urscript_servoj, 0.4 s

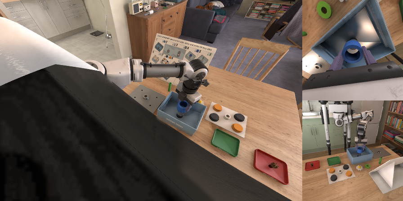R joints -82 104 90 124 -101 -82 -23, 617 136 106, 1 1 -100, -31 -95 -1, 55. Torso joints 553. Base. Camera 230 47 589, 49 39 -78, 62 -78 0
servoj([-1.4372, 1.8158, 1.5696, 2.1580, -1.7690, -1.4367, -0.3972])
rq_move(127)
set_torso([0.553])
set_base([0.000, 0.000, 0.0000])

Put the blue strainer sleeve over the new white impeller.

servoj([-1.4288, 1.7790, 1.6212, 2.1679, -1.7119, -1.4108, -0.4127])
rq_move(150)
set_base([0.000, 0.000, 0.0001])
